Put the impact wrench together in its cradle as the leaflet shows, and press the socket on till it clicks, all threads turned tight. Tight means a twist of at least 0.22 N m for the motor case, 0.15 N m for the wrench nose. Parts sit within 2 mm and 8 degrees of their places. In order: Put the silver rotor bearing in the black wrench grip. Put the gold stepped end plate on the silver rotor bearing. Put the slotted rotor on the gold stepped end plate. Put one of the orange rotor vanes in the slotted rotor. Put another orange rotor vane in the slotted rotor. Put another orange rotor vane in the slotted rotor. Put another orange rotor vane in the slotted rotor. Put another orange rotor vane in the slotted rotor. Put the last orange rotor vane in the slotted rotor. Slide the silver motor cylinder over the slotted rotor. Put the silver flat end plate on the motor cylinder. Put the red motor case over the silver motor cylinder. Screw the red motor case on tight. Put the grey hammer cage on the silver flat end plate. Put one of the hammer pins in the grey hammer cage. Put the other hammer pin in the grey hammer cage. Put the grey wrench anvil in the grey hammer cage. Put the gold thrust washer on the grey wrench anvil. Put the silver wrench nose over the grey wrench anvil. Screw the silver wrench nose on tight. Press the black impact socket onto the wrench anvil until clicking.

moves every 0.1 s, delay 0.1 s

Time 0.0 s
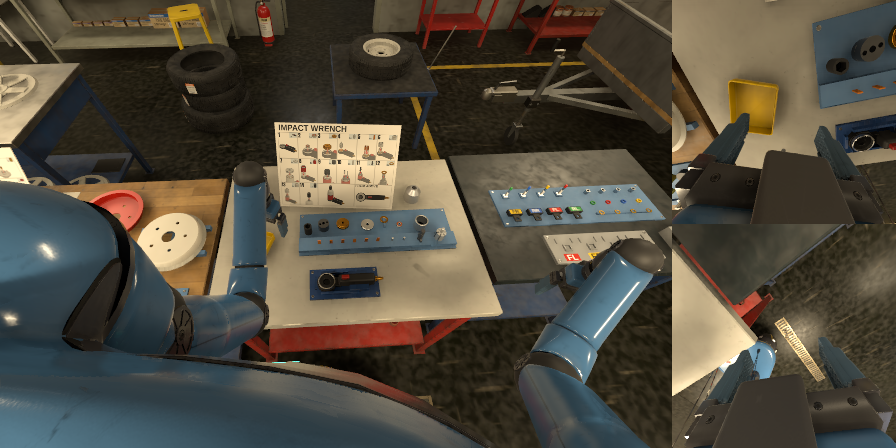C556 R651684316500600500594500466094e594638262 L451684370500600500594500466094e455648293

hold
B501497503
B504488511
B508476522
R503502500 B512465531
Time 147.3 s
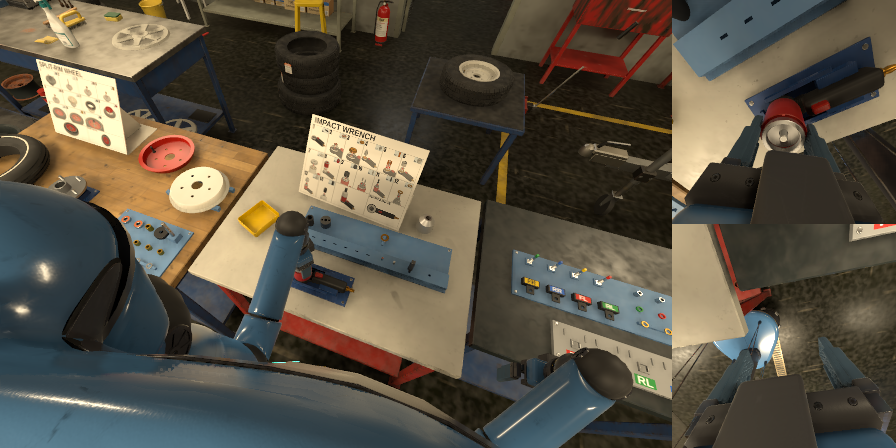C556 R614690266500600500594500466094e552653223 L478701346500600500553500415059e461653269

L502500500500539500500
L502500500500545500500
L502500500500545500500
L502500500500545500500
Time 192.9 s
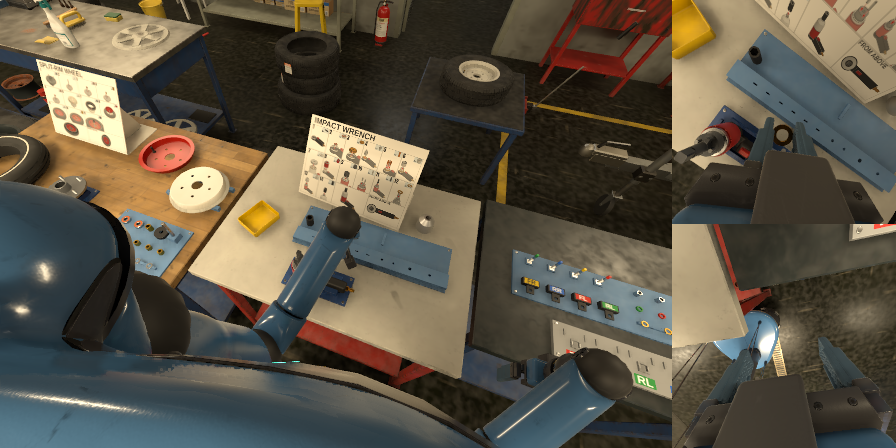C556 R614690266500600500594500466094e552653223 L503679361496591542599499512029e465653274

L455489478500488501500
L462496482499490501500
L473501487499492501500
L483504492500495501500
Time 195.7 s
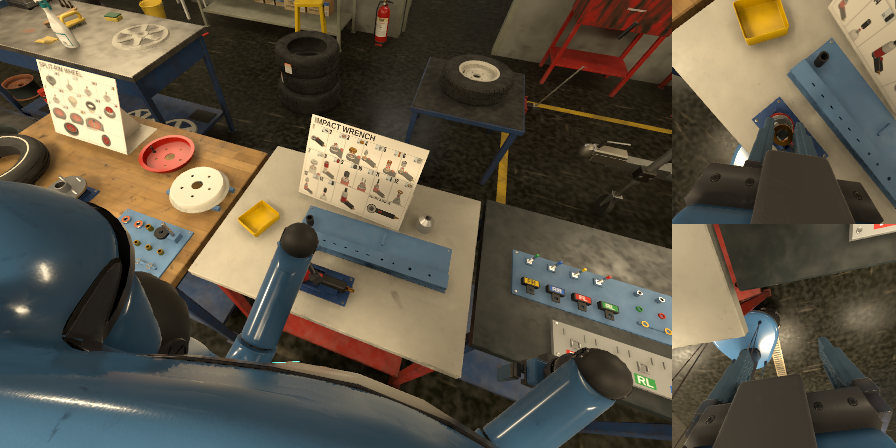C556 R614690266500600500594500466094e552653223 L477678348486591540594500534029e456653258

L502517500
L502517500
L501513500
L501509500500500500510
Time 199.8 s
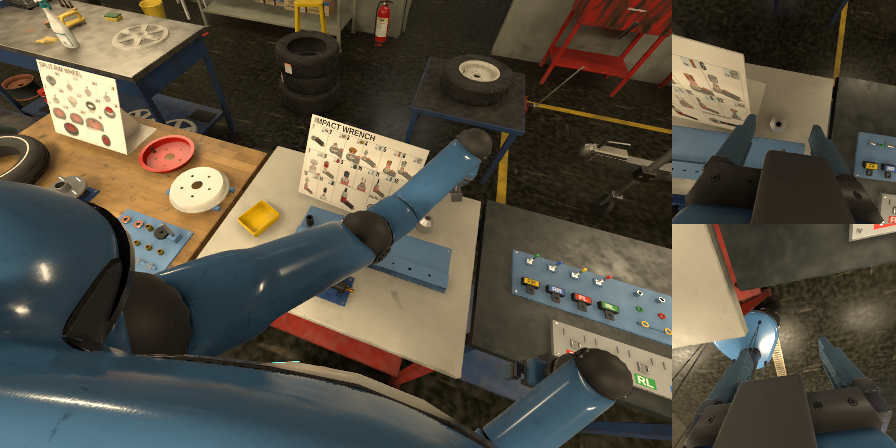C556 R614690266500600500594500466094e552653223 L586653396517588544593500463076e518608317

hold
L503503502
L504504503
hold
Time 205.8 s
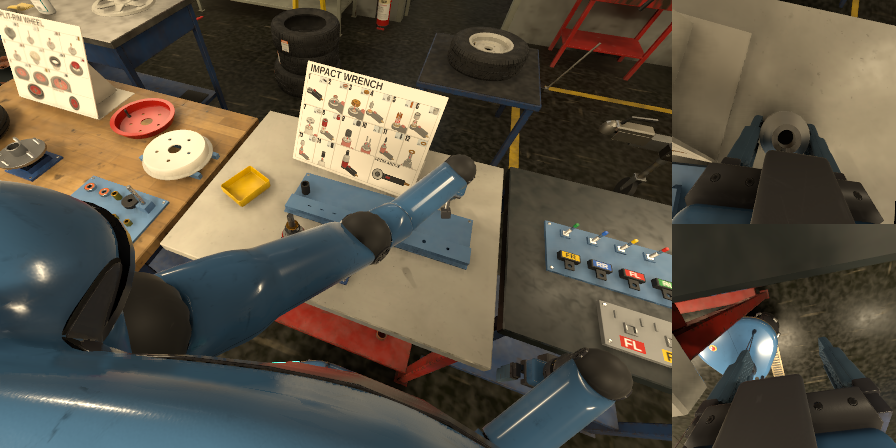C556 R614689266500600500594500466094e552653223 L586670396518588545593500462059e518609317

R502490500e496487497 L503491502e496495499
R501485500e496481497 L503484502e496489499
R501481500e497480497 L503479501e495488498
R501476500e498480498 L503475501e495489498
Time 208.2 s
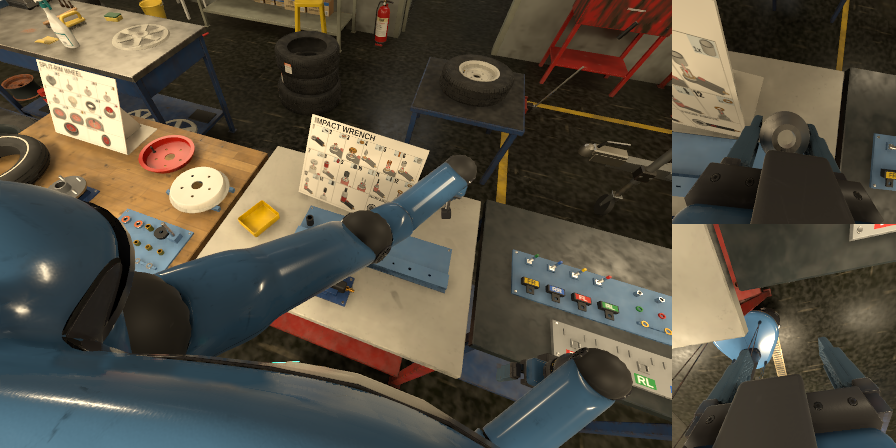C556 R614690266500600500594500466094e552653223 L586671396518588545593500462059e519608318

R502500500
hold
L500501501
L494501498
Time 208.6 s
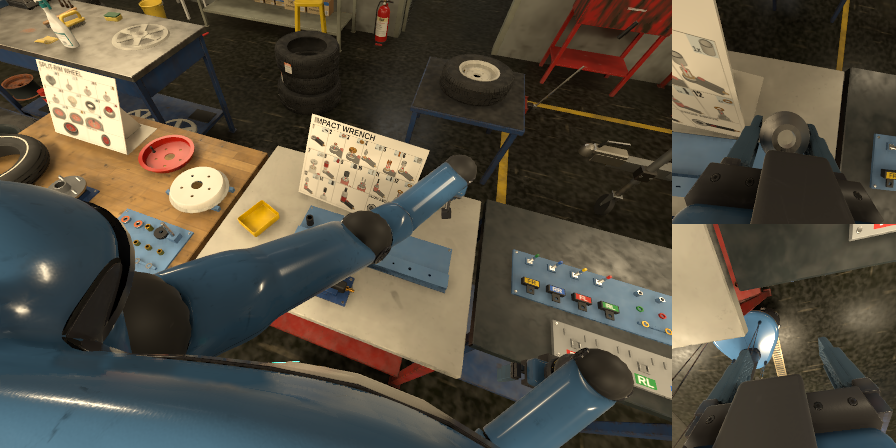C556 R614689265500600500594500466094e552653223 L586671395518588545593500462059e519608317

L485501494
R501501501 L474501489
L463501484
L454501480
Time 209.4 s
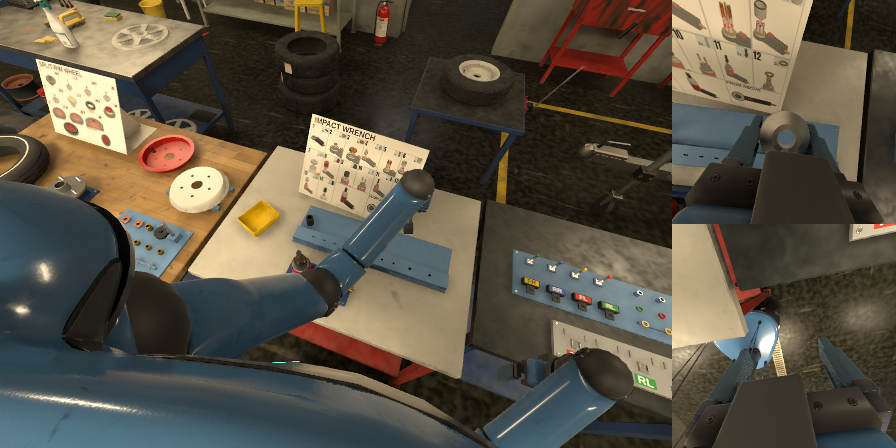C556 R614689266500600500594500466094e552653223 L557670382519587545593500462059e494639301

L447501477
L447501477
L448501477
L447501477
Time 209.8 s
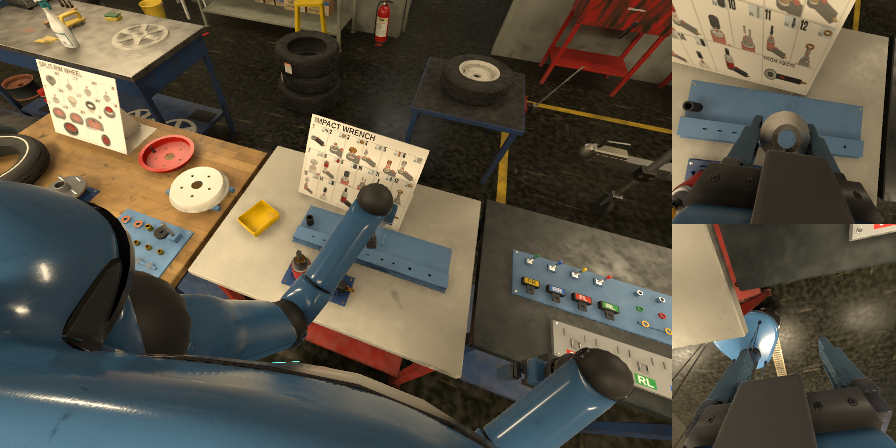C556 R614689266500600500594500466094e552653223 L533669371519587545593500462059e477649288

L447501477
L447502476499499500500
L447503476
L448503477500499501500
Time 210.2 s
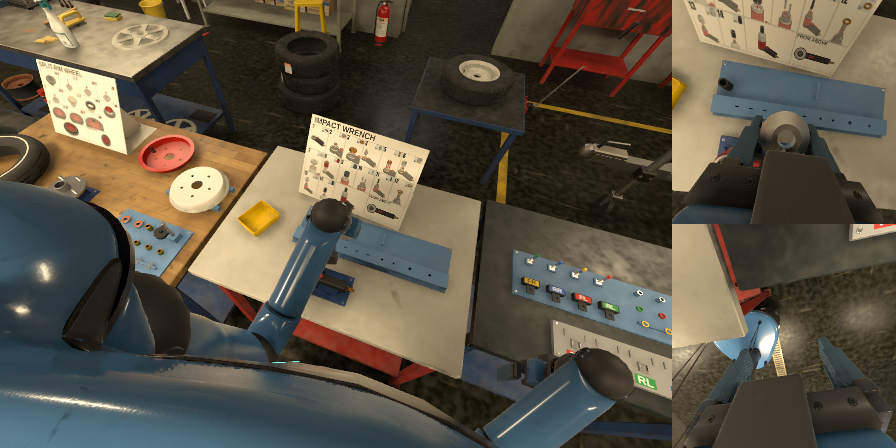C556 R614689266500600500594500466094e552653223 L506669359519588544593499463059e461653268

L450504478
L457506481
L466508485
L476511489
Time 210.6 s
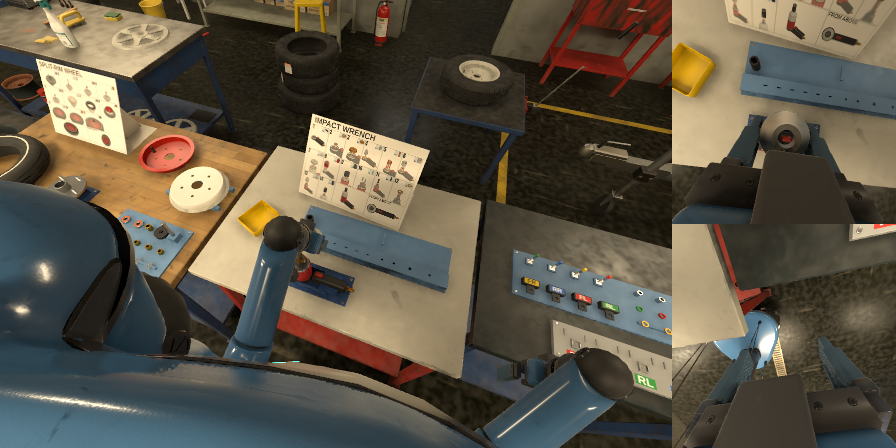C556 R614689266500600500594500466094e553653223 L486671351518588545593499463059e457653255

L485515494
L495519498
L500520500
L501518501
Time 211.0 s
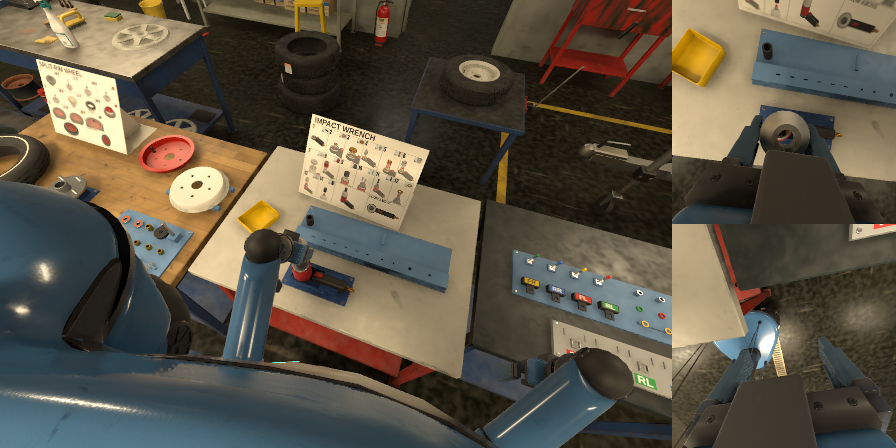C556 R614689266500600500594500466094e552653223 L478677347518588545593500463059e456651247

L501515501
L502510501
L502506500
L502504501
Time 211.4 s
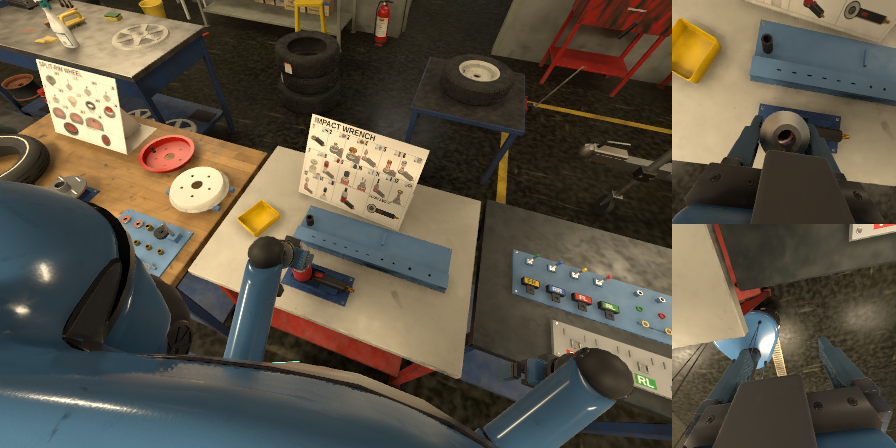C556 R614689266500600500594500466094e552653223 L478683347518588545593500463059e456651245

hold
L502501501
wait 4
L501500500
L501499499
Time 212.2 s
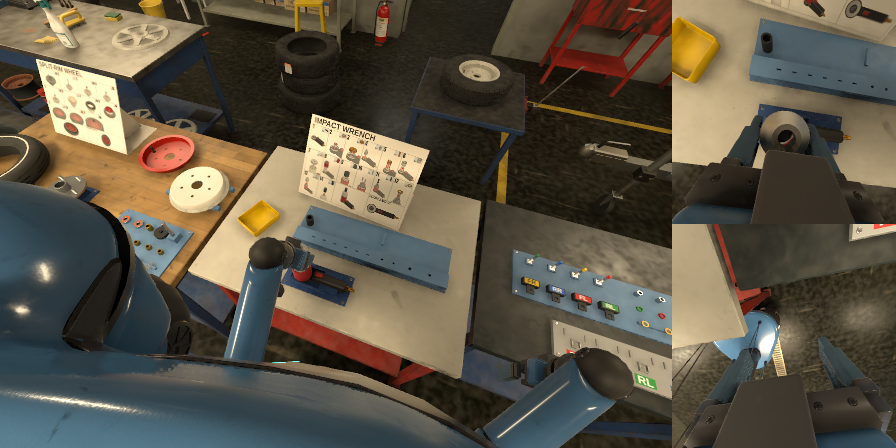C556 R614689266500600500594500466094e552653223 L478684347518588545593500463059e456651245

hold
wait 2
L502501501
L501502501
L501503501
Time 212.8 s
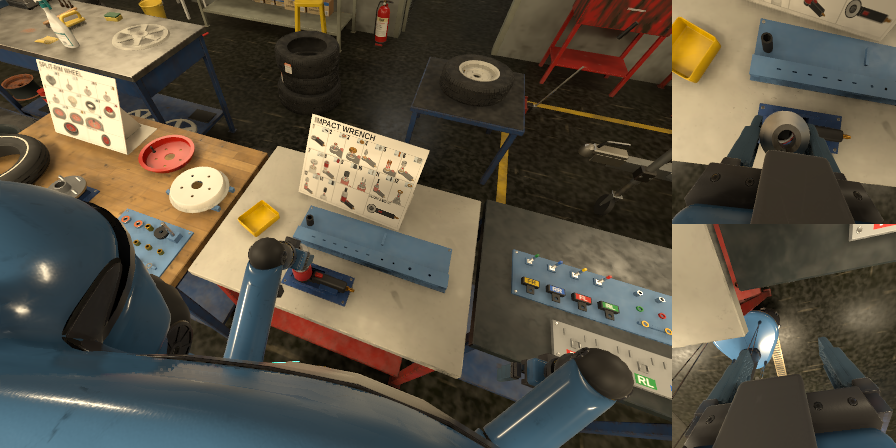C556 R614689266500600500594500466094e552653223 L478684347518588545593500463059e456651245

L501505500
L502505500
L502505501
L502505501
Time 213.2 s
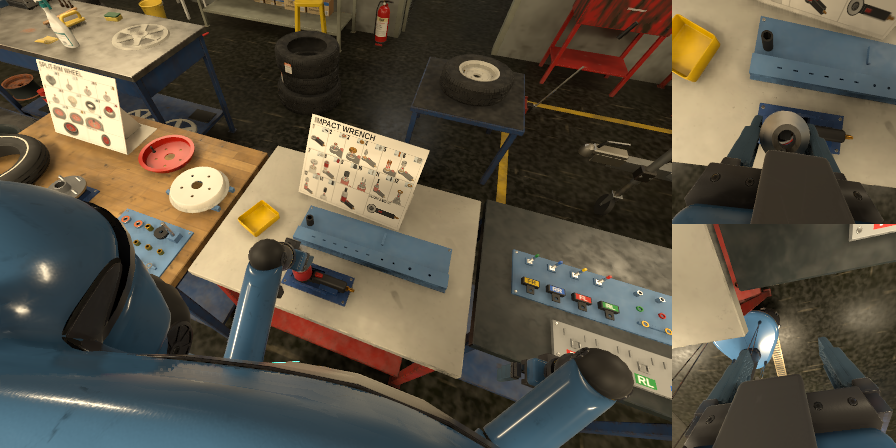C556 R614689266500600500594500466094e552653223 L478685347518588545593500463059e456651244

L502505500500501500500
L502506500
L501506500
L501505500
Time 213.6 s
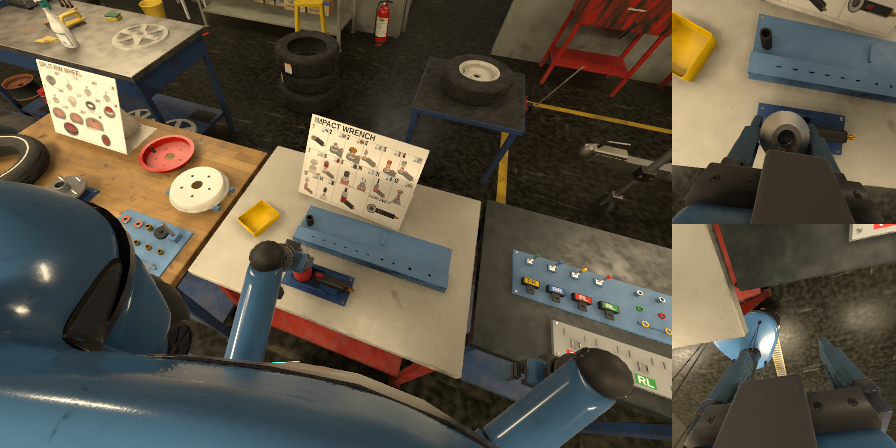C556 R614689266500600500594500466094e552653223 L478688347518588544593500462059e456651244

L502505500
L502506500
L502506501
L502505501
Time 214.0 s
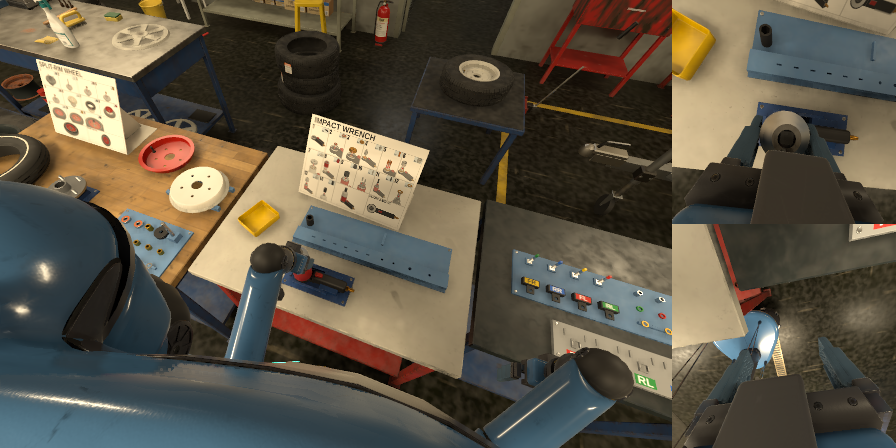C556 R614689266500600500594500466094e552653223 L478690347518588544593500462059e456650243

L502505500
L501505500
L501505500
L502504500
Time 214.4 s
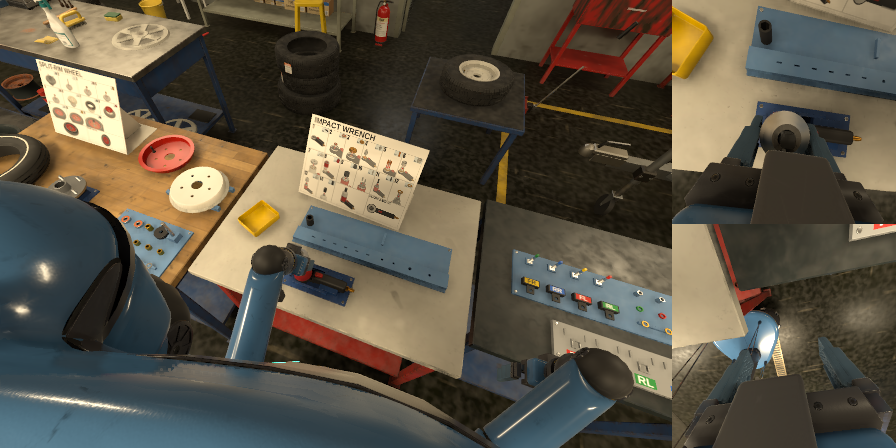C556 R614689266500600500594500466094e552653223 L478692347518588544593500462059e456650243

hold
hold
hold
L502502500500500500511
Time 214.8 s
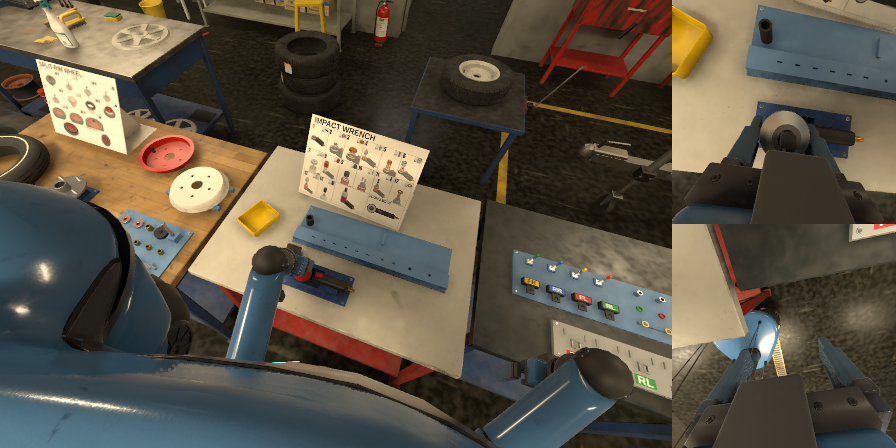C556 R614689266500600500594500466094e552653223 L478693347518588544593500463059e456650243

hold
hold
hold
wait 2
L502500501500498500500
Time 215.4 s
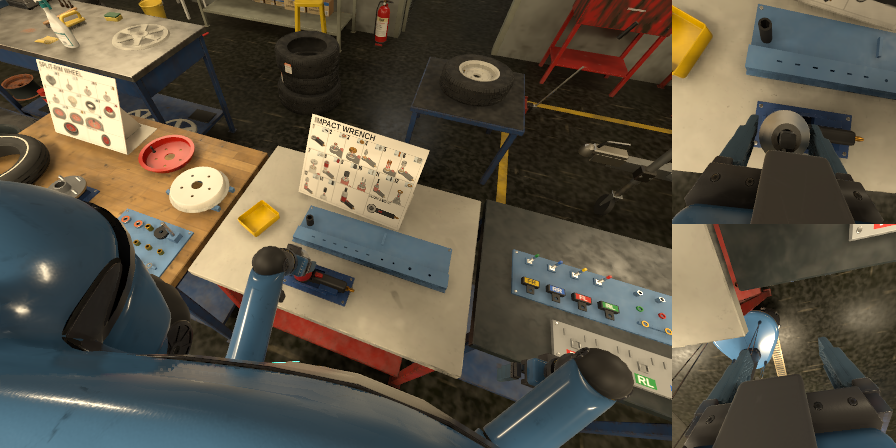C556 R614689266500600500594500466094e552653223 L478693347518588544593500463070e456650243

L501500501499492500500
L501501500497485501500
L502501500495475501500
L502502500493466501500
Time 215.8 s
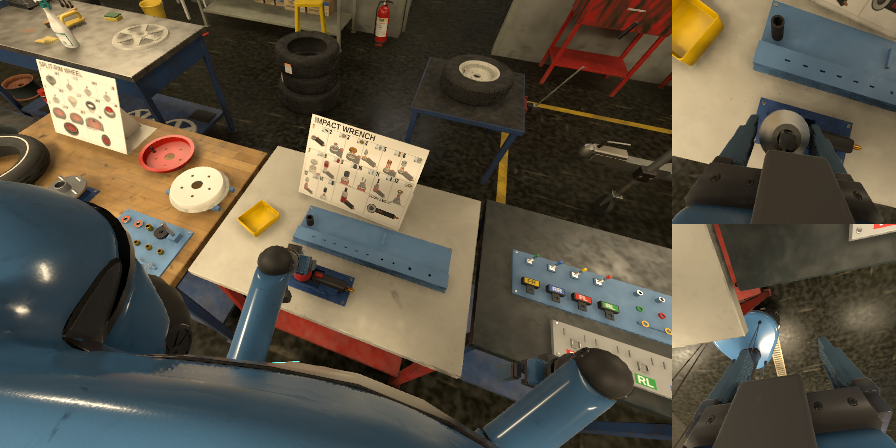C556 R614689266500600500594500466094e553653223 L478693347507590544599499485070e454651246

L501502500491459500500
L501502501490453498500
L502502500490451496500
L502502500491451495500
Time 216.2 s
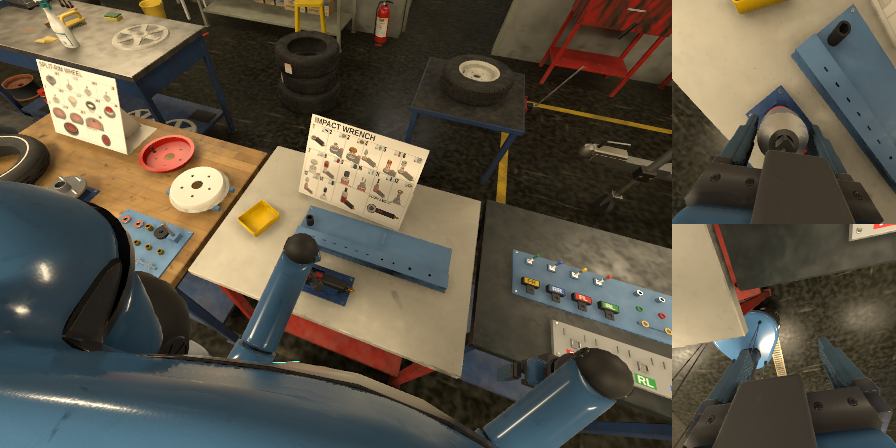C556 R614689266500600500594500466094e552653223 L478694347486594530590499543070e455653256

L501501500493451494500
L500501499494450492500
L500502499496451491500
L501502500497451491500
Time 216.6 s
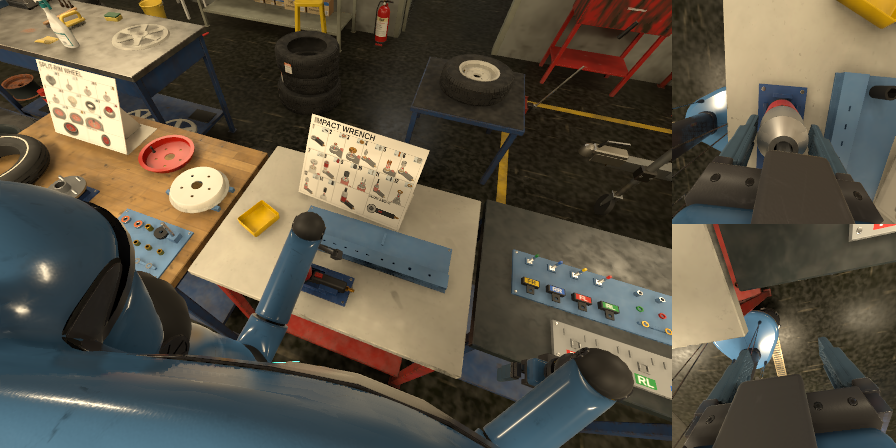C556 R614689266500600500594500466094e552653223 L478694346483598507536500593070e461653268

L502501500499451490500
L502501500501451491500
L501502499503451493500
L501502500503453495500
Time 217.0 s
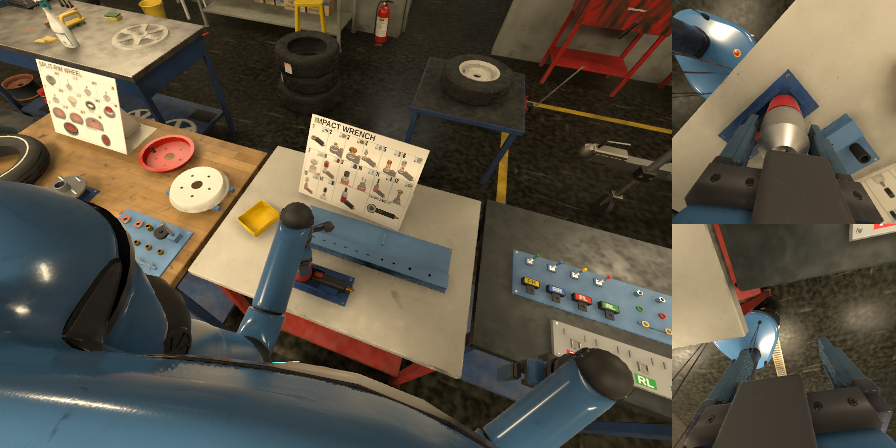C556 R614689266500600500594500466094e552653223 L478694346496600498462500592070e462653272

L501501500502458497500
L501500501501466499500
L502501501500476500500
L502501501500485500460
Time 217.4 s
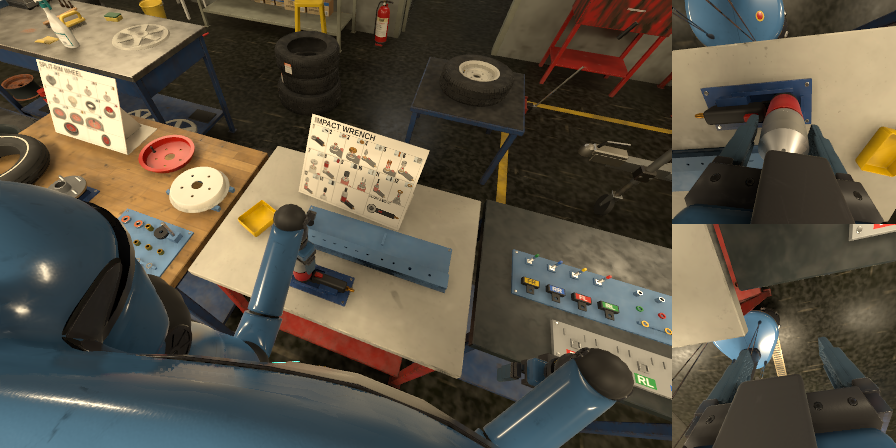C556 R614689266500600500594500466094e552653223 L478694346500600500417500556070e461653270

L502501501500493500460
L501501501500498500460
hold
L501500500500500501460
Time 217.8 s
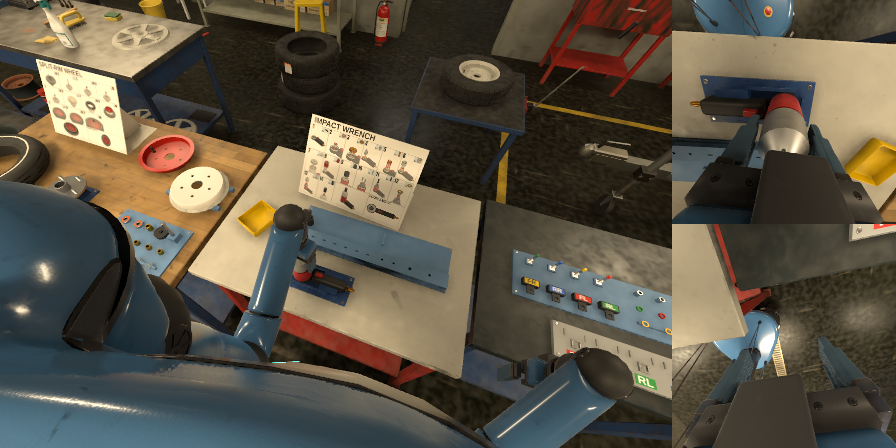C556 R614689266500600500594500466094e552653223 L478694346501600500412500547061e461653270

L502500500500500501490
L502500500500500500490
L502500500500500500490
hold
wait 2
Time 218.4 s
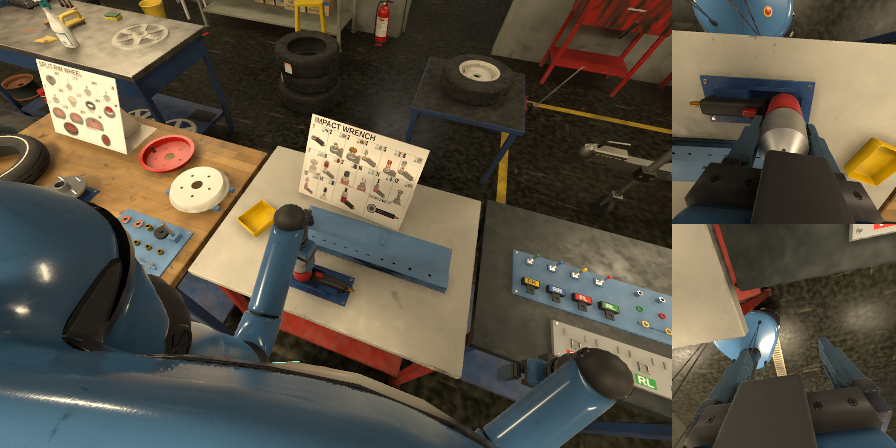C556 R614689266500600500594500466094e553653223 L478694346500600500412500547059e461653270

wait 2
L502501500500523500500
L502501500500547500500
L502501500500554500500
L502501500500554500500
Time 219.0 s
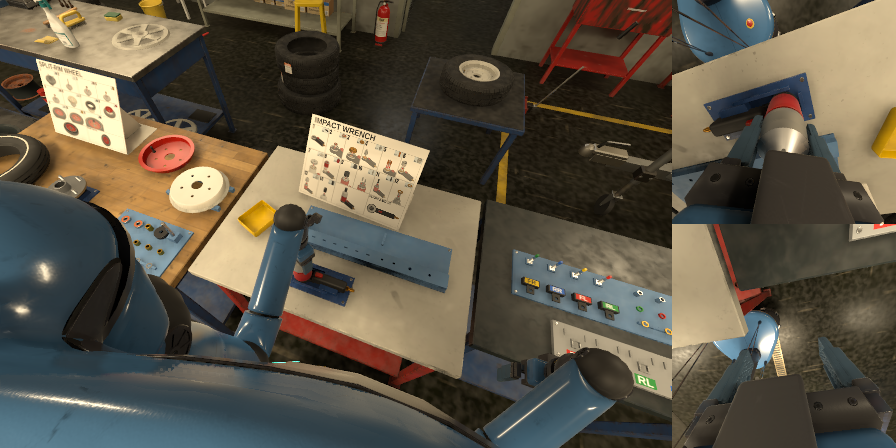C556 R614689266500600500594500466094e553653223 L478695346501600500450500587059e461653270

L502501500500554500500
L502501500500554500500
L502500500500554500500
L502500500500555500500
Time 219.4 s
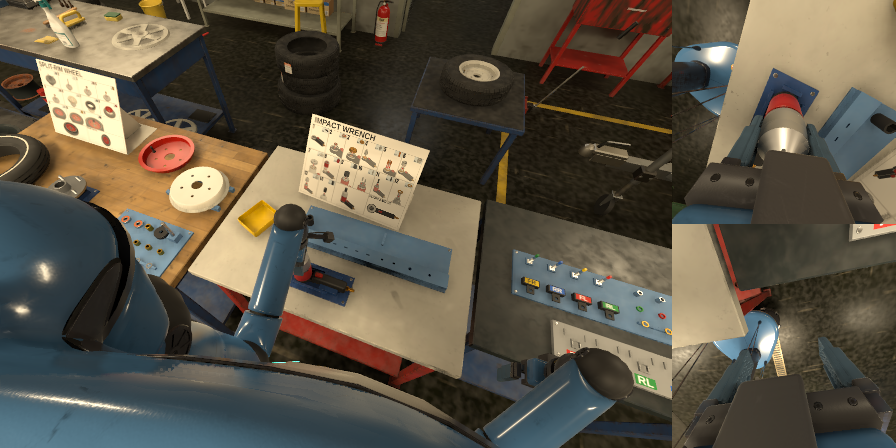C556 R614689266500600500594500466094e553653223 L478695346500600500520500598059e461653270

L502500500500554500500
L502500500500554500500
L502500500500555500500
L502500501500554500500
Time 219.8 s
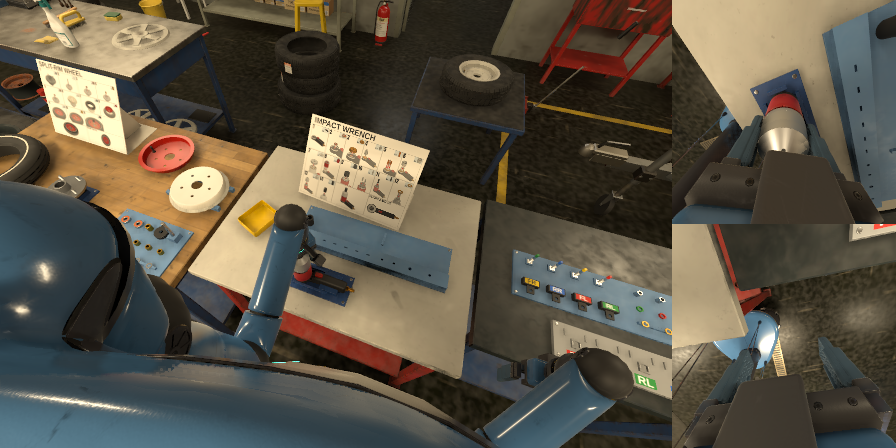C556 R614689266500600500594500466094e553653223 L478695346500600500586500551059e461653270

L502500501500554500500
L502500501500554500500
L502500501500555499500
L502500500500555499500
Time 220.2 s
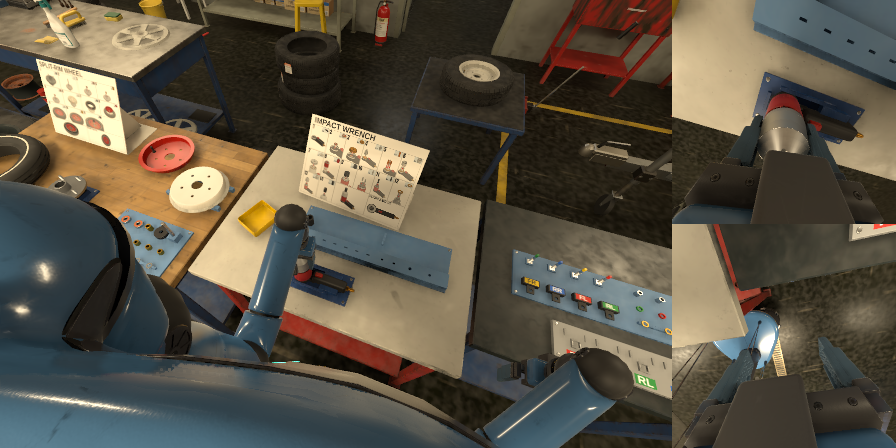C556 R614689266500600500594500466094e553653223 L478695346500600500596500470059e461653271

L502500500500554500500
L502500500500554500500
L502500500500554499500
L502500500500554500500
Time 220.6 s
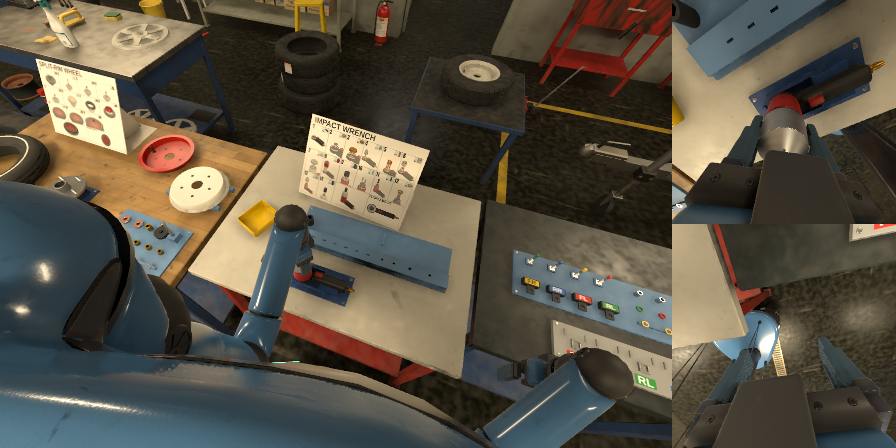C556 R614689266500600500594500466094e553653223 L478695346500600500542500409059e461653270

L502500500500554500500
L502500500500554500500
L502500500500554500500
L502500500500555500500
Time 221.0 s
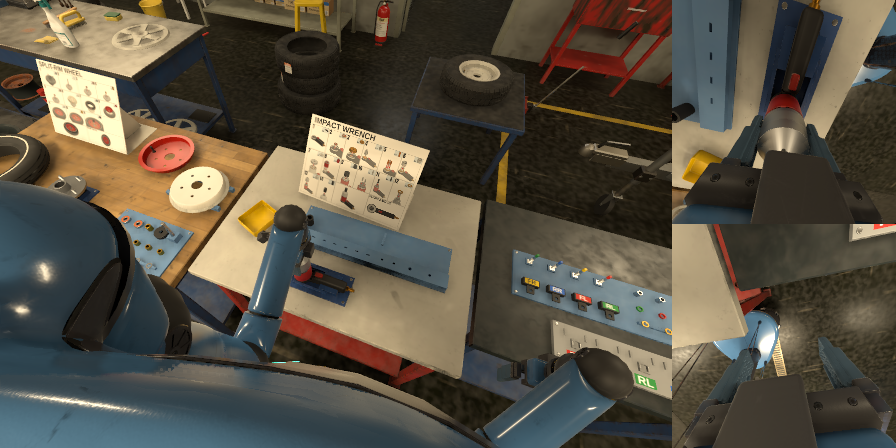C556 R614689266500600500594500466094e553653223 L478695346500600500461500408059e461653270

L502500500500555500500
L502500500500554500500
L502500500500554500500
L502500500500550500510
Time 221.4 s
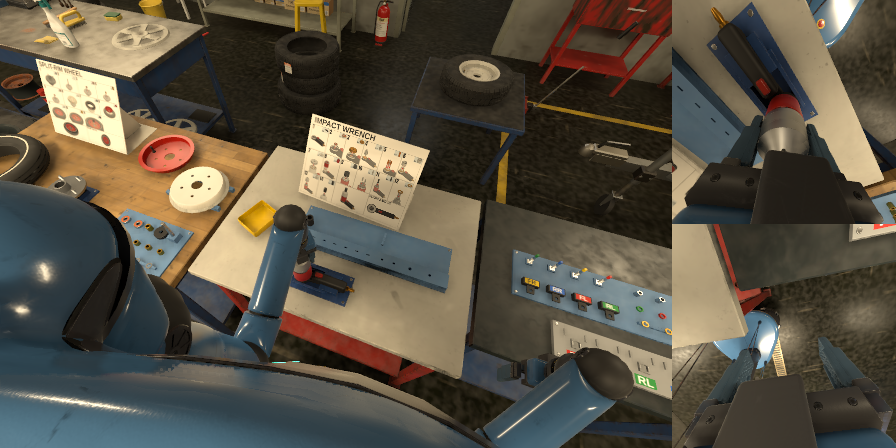C556 R614689266500600500594500466094e553653223 L478695346500600500406500467059e461653270

L502500500500531500506
hold
hold
L501501501500500500500
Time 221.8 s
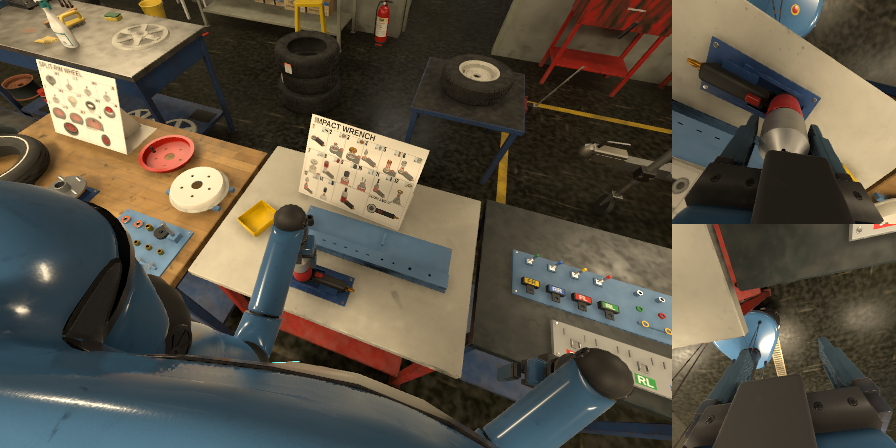C556 R614689266500600500594500466094e552653223 L478695346500600500400500504069e461653270

L501501501
hold
hold
L502501500500477500500
L502501500500453500500
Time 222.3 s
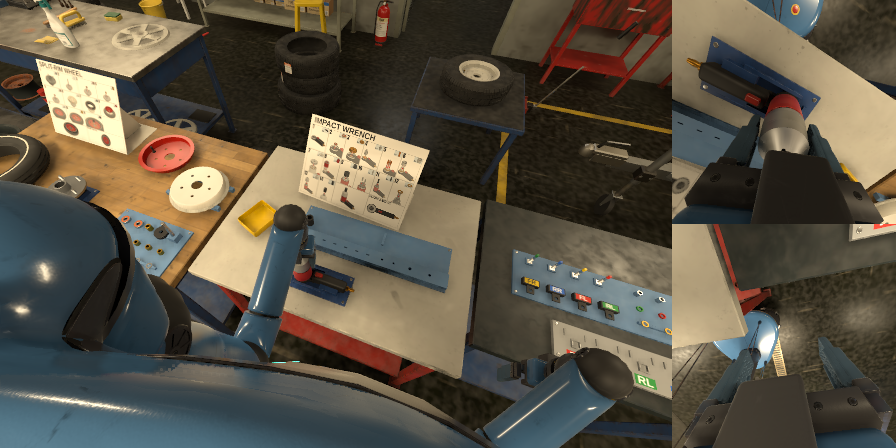C556 R614689266500600500594500466094e552653223 L478695346501600500400501504065e461653270

L501501501499446501500
L501501501499446501500
L502501501500445500500
L502501501500445500500
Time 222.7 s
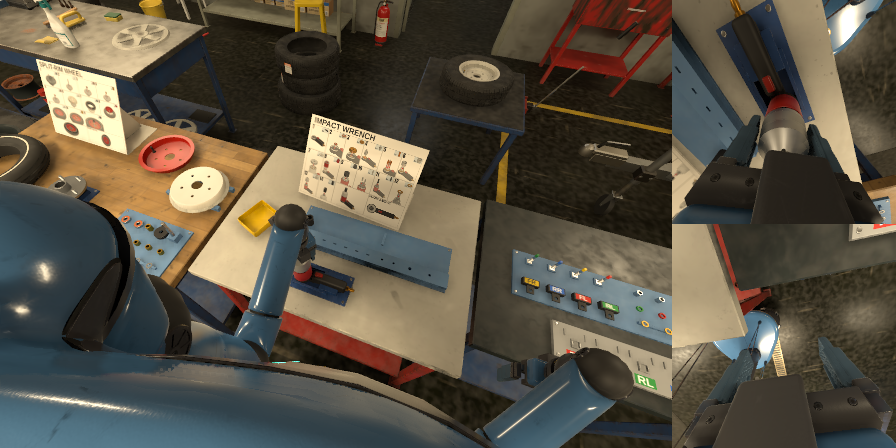C556 R614689266500600500594500466094e552653223 L478695346500600500425500434065e461653271

L501500500500446500500
L501500500500446500500
L501501501500445500500
L501501501500445500500
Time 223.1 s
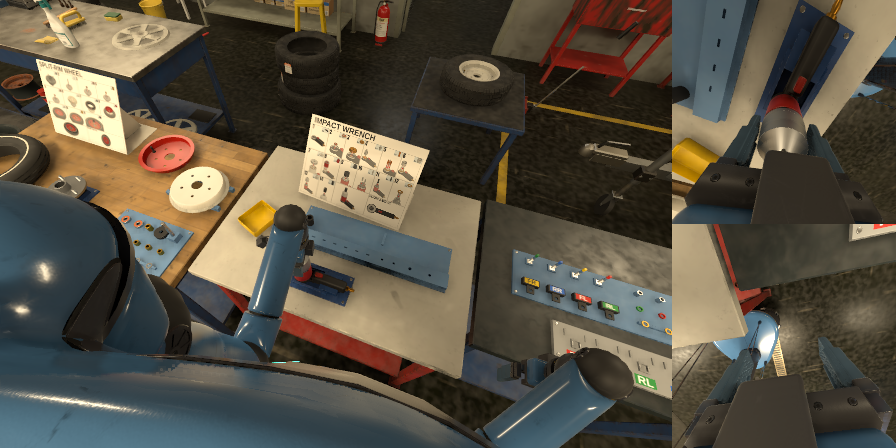C556 R614689266500600500594500466094e552653223 L478695346501600500499500400065e461653270

L502501501499446500500
L502501500499446500500
L501501500500445501500
L501501501500445501500
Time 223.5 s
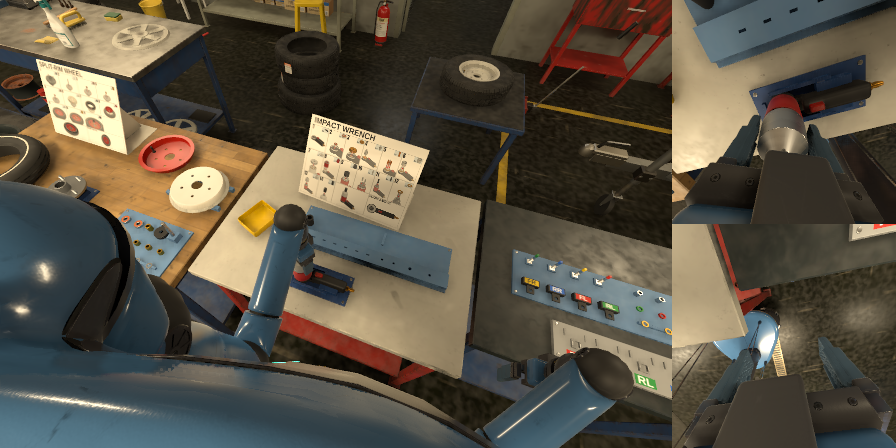C556 R614689266500600500594500466094e552653223 L478695346501600500574499433065e461653270

L502501501500446500500
L502500501500446500500
L501500500500445500500
L501501501500445500500
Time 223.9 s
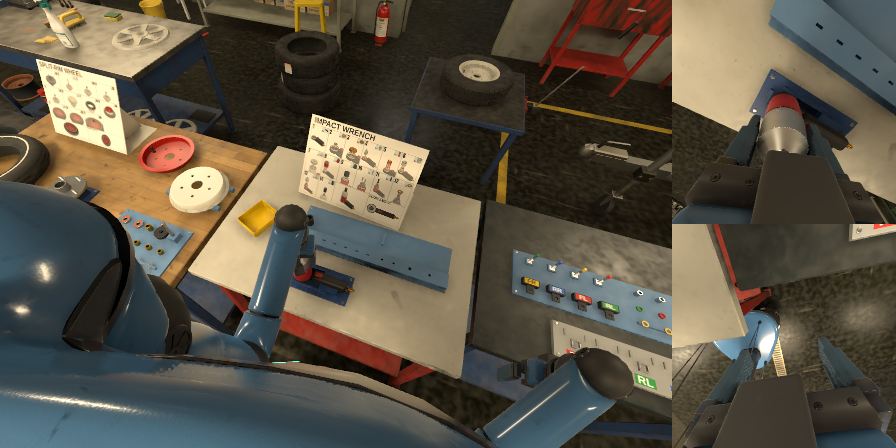C556 R614689266500600500594500466094e552653223 L478695346500600500600500510065e461653270

L501501501500445500500
L502501501500446500500
L502501500500446500500
L501501500500445500500
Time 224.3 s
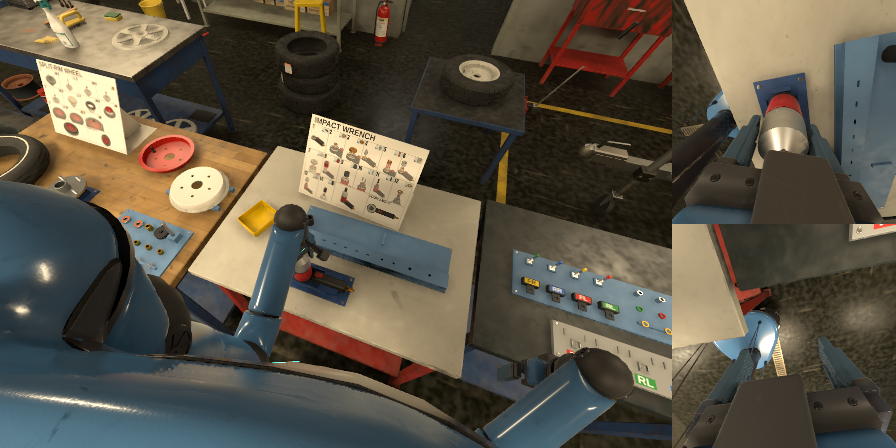C556 R614689266500600500594500466094e552653223 L478695346500600500559500581065e461653270

L501501500500445500500
L502501501500446500500
L502501501500446500500
L501500501500445500500
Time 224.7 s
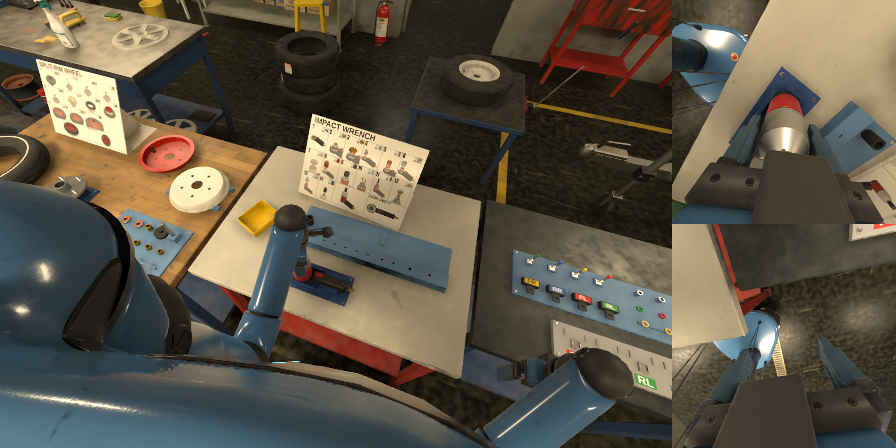C556 R614689266500600500594500466094e552653223 L478695346500600500469500595065e461653270

L501500500500445500500
L502501500500449500460
L502501501500469500460
L501501501500490500460
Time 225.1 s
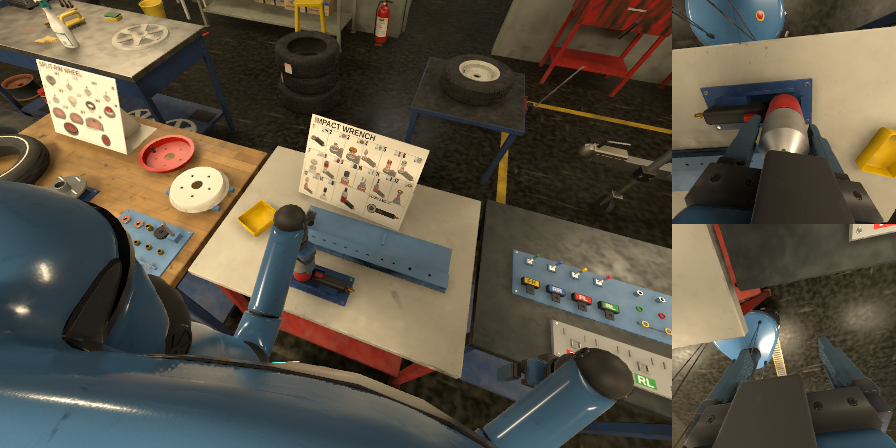C556 R614689266500600500594500466094e552653223 L478695346500600500414500552065e461653270

hold
L502501500500500500460
L502501500500500501490
L502501500499500500490
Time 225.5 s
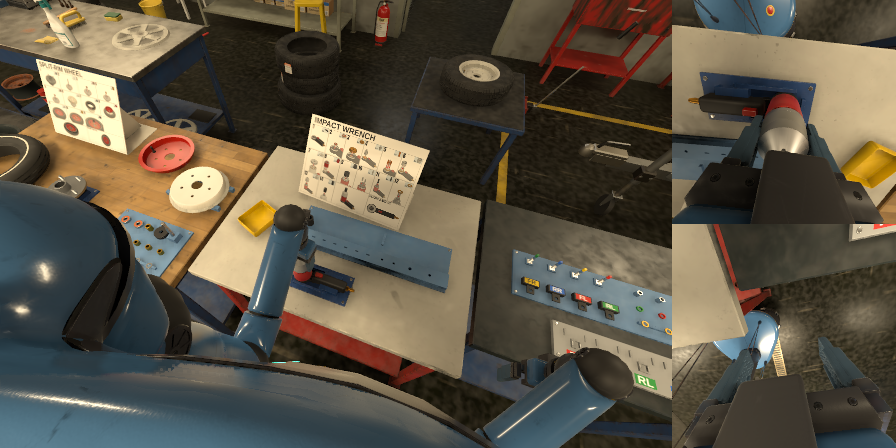C556 R614689266500600500594500466094e552653223 L478695346500600500410500543059e461653270

L502501500500500500490
hold
hold
hold
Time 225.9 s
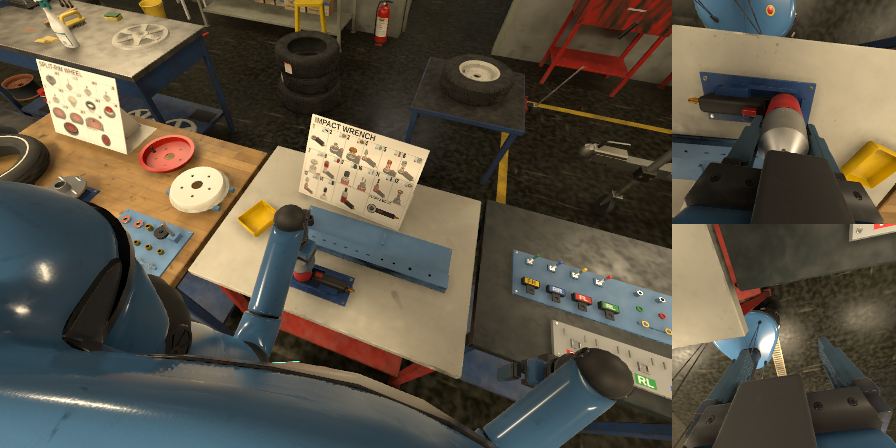C556 R614689266500600500594500466094e553653223 L478695346500600500410500543059e461653270

hold
L502501500500524500500
L502501500500547500500
L502501500500554500500
L502501500500555500500
